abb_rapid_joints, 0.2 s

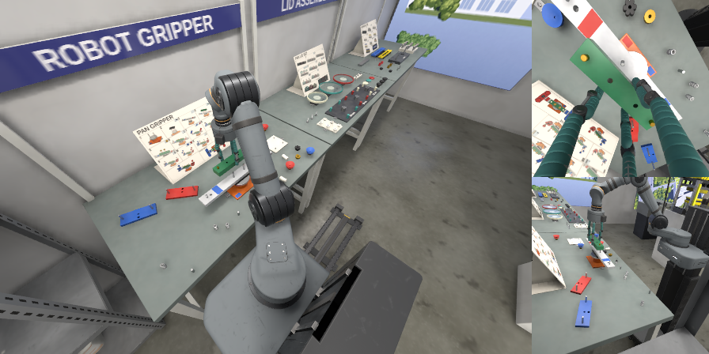R joints 41 -22 32 93 -17 64 -129, 549 -237 165, 0 0 -100, -100 -4 0, 63. Torso joints 813. Base. Camera -6 112 793, 44 -46 -77, -73 -69 0
MoveAbsJ [41.3,-21.6,31.8,93.3,-17.5,64.0,-129.1], vmax, fine, tool0;
g_MoveTo 62.5;
Set_torso [813.4];
Set_base [0.0,0.0,0.0];

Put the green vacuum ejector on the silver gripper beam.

MoveAbsJ [40.7,-22.3,30.7,94.8,-17.4,63.5,-127.6], vmax, fine, tool0;
g_MoveTo 51.9;
Set_base [0.0,0.1,0.0];
